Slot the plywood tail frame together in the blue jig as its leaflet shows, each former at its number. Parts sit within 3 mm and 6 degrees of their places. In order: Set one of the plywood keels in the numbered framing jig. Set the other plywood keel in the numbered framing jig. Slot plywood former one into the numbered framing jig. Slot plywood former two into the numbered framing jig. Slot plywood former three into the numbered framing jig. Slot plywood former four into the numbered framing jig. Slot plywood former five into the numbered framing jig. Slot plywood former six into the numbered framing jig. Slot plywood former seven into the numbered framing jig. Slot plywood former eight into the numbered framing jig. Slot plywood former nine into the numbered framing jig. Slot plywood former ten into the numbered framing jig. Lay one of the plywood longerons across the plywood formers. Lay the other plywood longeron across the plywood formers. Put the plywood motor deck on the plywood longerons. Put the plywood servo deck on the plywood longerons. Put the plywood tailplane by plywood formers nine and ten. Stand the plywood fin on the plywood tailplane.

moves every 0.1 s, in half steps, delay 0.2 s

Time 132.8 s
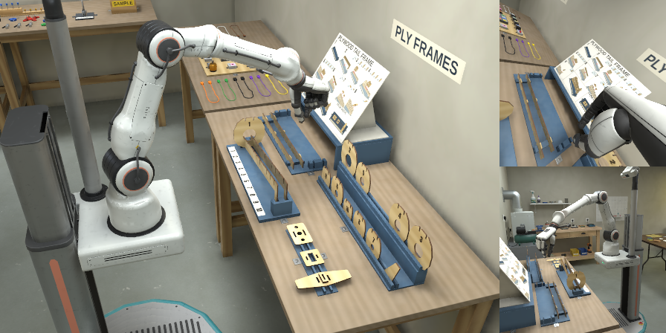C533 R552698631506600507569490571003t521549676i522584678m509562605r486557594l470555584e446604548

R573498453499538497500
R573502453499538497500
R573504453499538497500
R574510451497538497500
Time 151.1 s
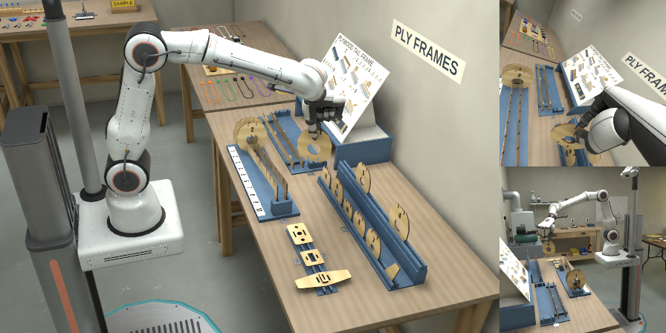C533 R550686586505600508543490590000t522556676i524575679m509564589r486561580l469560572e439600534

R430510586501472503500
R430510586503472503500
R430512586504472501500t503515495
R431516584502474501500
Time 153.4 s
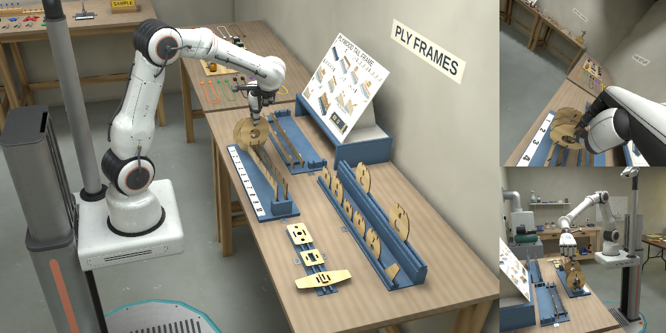C533 R505708645499599510483490598000t522556676i524575679m509564589r486562580l469560572e443603550

hold
hold
R499506496504502499500
R499512496505502498500
R499516496504502499500
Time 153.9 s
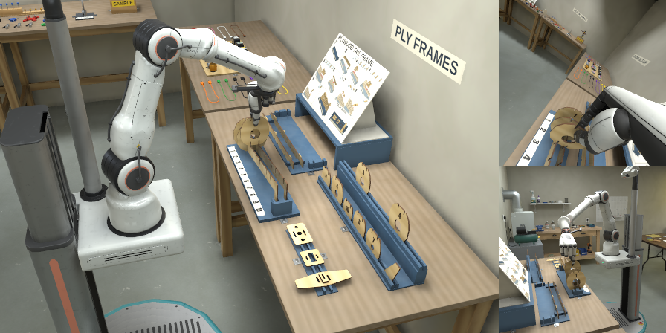C533 R505709645499599511483489598000t522556676i524575679m509564589r486562580l469560572e443603550

R499518497503502499500
R499526497
R499528497
R499528497
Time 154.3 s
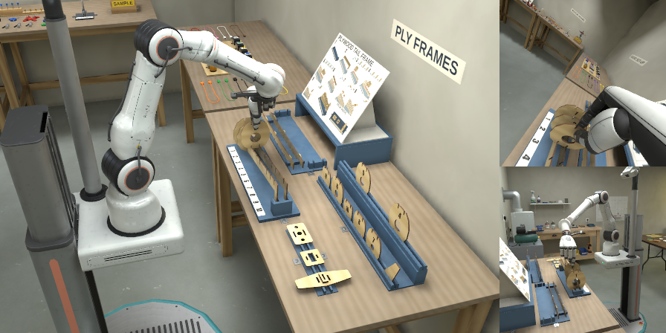C533 R505713645500599513484487598000t522556676i524575679m509564589r486562580l469560572e443603550

R498524499
R498518499
R499510497
R499504497
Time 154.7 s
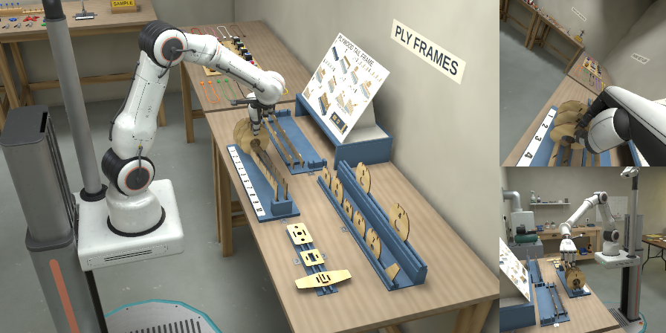C533 R505719645500599513484487598000t522556676i524575679m509564589r486562580l469560572e446605553

hold
hold
R499498497
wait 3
R499498497
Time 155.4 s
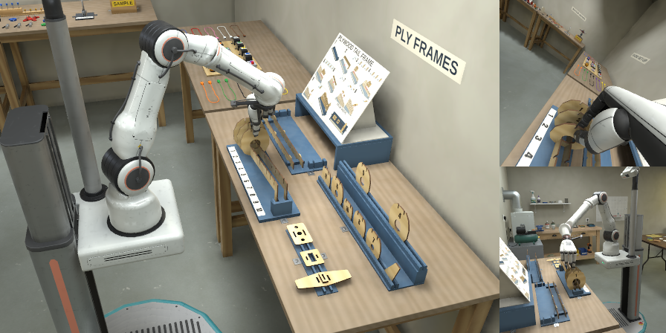C533 R505720645500599513484487598000t522555676i524575679m509564589r486562580l469560572e446605553

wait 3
Rt503511497i501489496
Rt501503499i500497499
Rt500499500i500501500
Rt500499500i500501500
Rt500498500i500502500
Rt500498500i500502500
Rt500494500i499508500m500500503r500499502l500499502
Rm500497506r500497505l501497504
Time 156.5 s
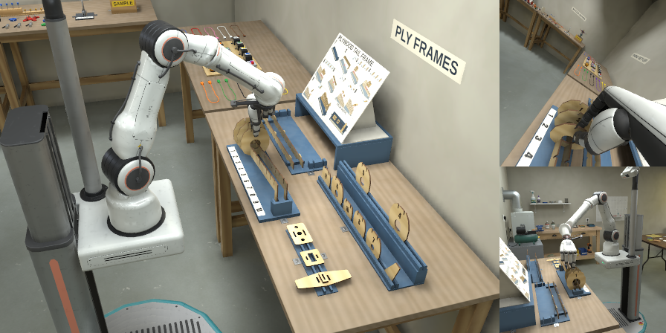C533 R505720645500599513484487598000t522552676i524578679m509564589r486562580l469560572e446605553

Rt500498500i499505500m500498511r501497509l501497508
Ri499501500m500500507r500499506l501499504
R499496497m500501506r500500505l500500502
R499490497r499500503l500500502
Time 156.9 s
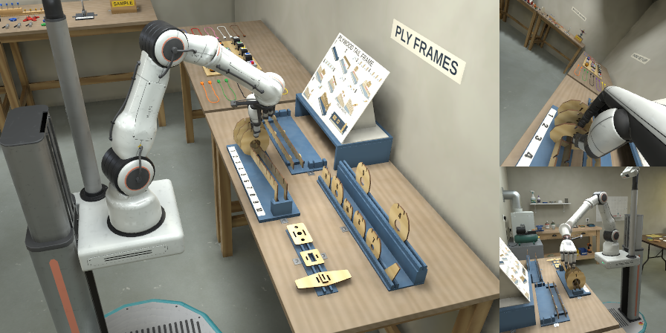C533 R505720645500599513484487598003t522548677i523584679m509562598r486558587l469556579e446605553

R499482496t499500500m500500503
R499472496m500500503r500500503l501500502
R500464494l501500502
R510456484500504500500m500500502r500499502l501500502
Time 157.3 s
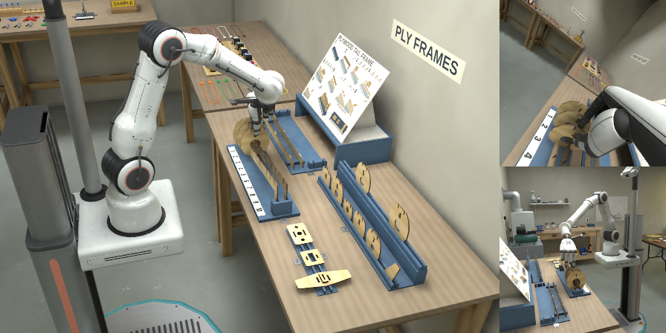C533 R505717645500599513484487598003t521549676i523584679m509562602r486558591l469556581e445604552

R523450470500510500500l500500502
R544452447499518502500r500499501l500499502
R560460432499526502500
R569468422499528502500
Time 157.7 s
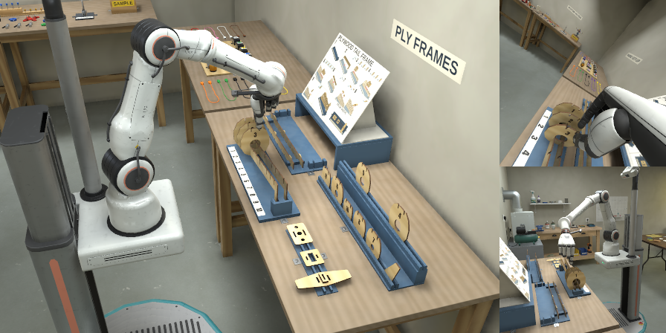C533 R509708640501599513489487599003t521549676i523584679m509562605r486558593l469556583e442602548

R570474420500530500500
R570480420498530499500l501500500
R570482419498530499500
R570486419498530499500
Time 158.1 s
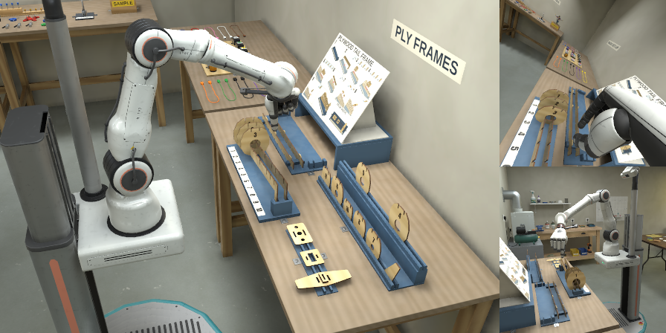C533 R526701622503599513514487598003t521549676i523584679m509562605r486557594l469555584e439600541

R570488419498530499500
R570488419496530499500
R573490417496530499500
R572492419498530499500
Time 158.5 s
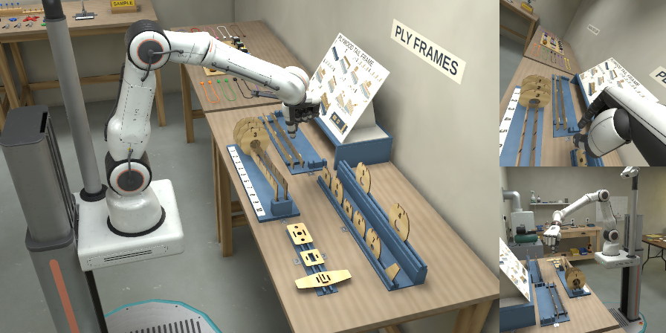C533 R539698606504599512533487593003t521549676i523584679m509562605r486557594l470555584e439600538

R570494420498532499500
R570496419498532499500
R572496419498530499500
R572498421496530499500
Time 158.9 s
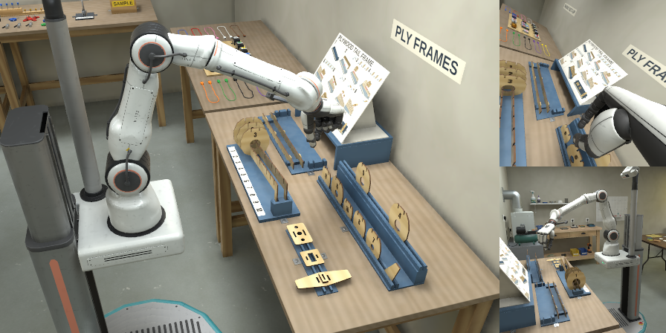C533 R555697588506599510554488583003t521549676i523584679m509562605r486557594l470555584e442601535

R572500421496530499500
R572500419499530497500
R572502419499532497500
R570504418496532499500
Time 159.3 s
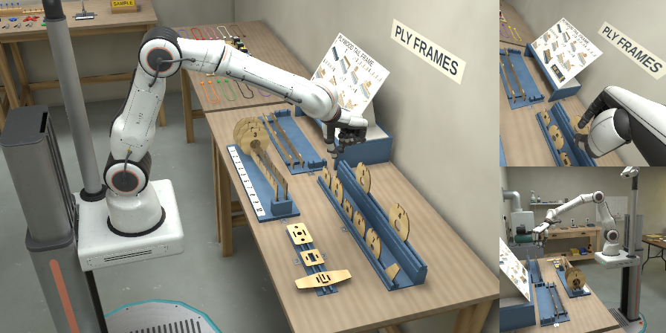C533 R571697571507599508571489569003t521549676i523584679m509562605r486557594l470555584e448602533

R570504420498530499500
R572506421499530497500
R572510421497532497500
R571514423496532499500
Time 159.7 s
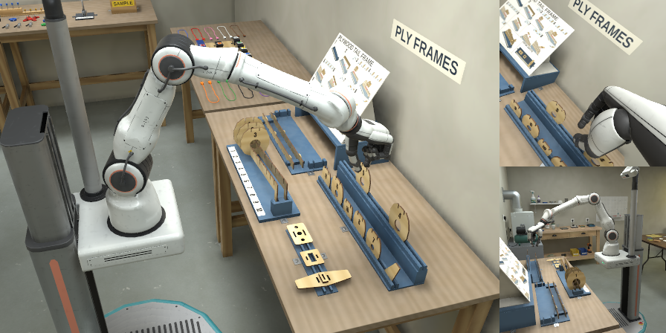C533 R587697553508599506585490551003t521549676i523584679m509562605r486557594l470555584e456606530

R571518423498530499500
R568528426499528497500
R561536432497526497500
R541542455497518497500
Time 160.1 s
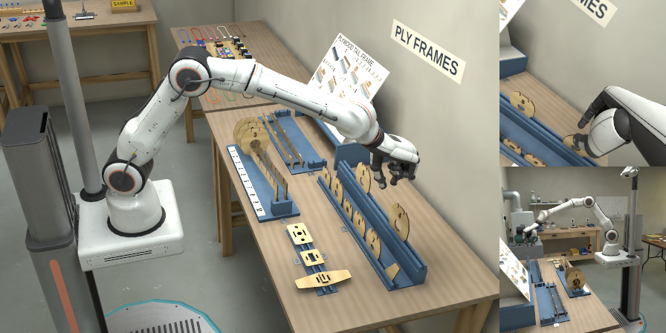C533 R602701536508600504595491530003t521549676i523584679m509562605r486557594l470555584e466612527

R520546477497510497500
R506544494
R499540502
R497532503
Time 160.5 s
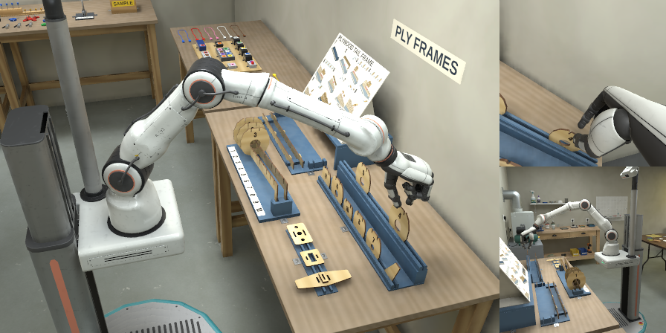C533 R610710526509600502598491519003t521549676i523584679m509562605r486557594l470555584e474618524

R497522501
R497510501
hold
hold
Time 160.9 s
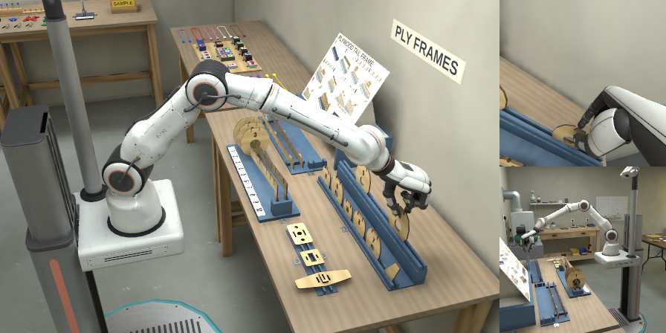C533 R610717527510600501598490519003t521549676i523584679m509562605r486557594l470555584e476620524

R498498499
hold
hold
R497498501
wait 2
Ri500498499
Rt500505500i500494500
hold
Rt500505500i500495500
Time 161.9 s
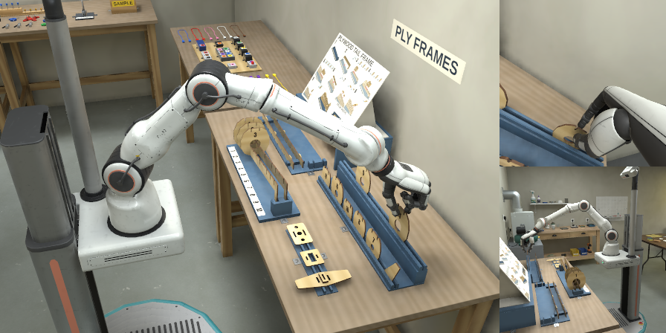C533 R610717527510600501598490519003t521549676i523583678m509562605r486557594l470555584e476620524

Rt500504500i501494500
Rt500504500
Rt501502499i501496498
Rt501507497i502491496m500499497r500500497l500500498
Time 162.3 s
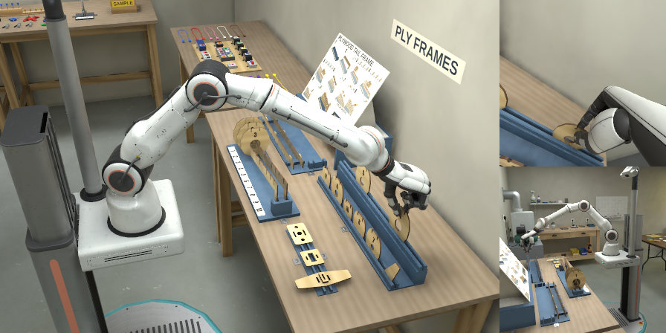C533 R610717527510600501598490519000t521554677i523578679m509562605r486557594l470555584e476620524

Rt501514495i502488495m500499495r500500496l501500496
R497492501t502518494i502490495r500500496
R497482501m500500495r500500496l501501496
R498472499m500500496r500500496l501501496
